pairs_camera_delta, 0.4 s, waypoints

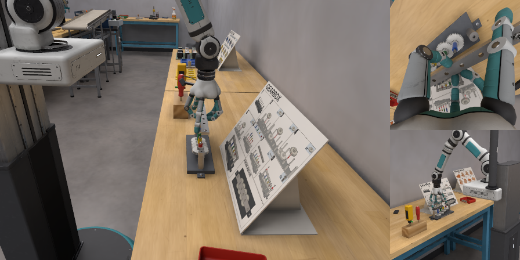R 32 -40 962, -3 89 45, 100 1 4, 25, tips 0 -22 132, 100 -32 140, 11 17 132, -11 17 132, -91 -29 145. Base. Camera 1372, 3 -89 -44

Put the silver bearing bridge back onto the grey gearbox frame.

position x=-13 y=+43 z=-28 rotation rx=-0.2 ry=-0.1 rz=+0.2 grip=-15 thumb thumb_x=+0 thumb_y=+6 thumb_z=-4 index index_x=+1 index_y=+0 index_z=+0 middle middle_x=-1 middle_y=-6 middle_z=-4 ring ring_x=+1 ring_y=-6 ring_z=-4 little little_x=+1 little_y=+0 little_z=+0
